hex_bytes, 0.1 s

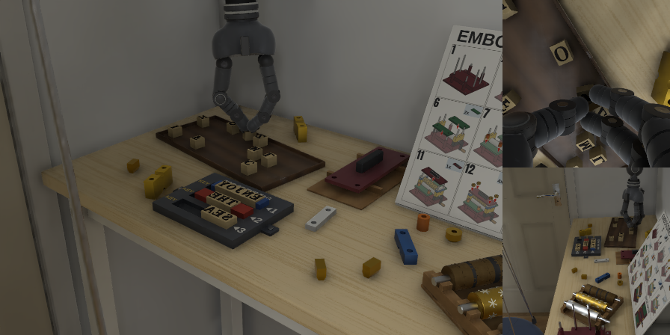R -11 376 994, 5 99 -13, 100 -4 8, 0, tips 0 -9 176, 15 12 179, -15 5 176. Base. Camera 423, -1 43 90, 100 2 0

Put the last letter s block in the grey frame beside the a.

78A7DF79C80E8168B9FFF800800800800800800800800800800800800
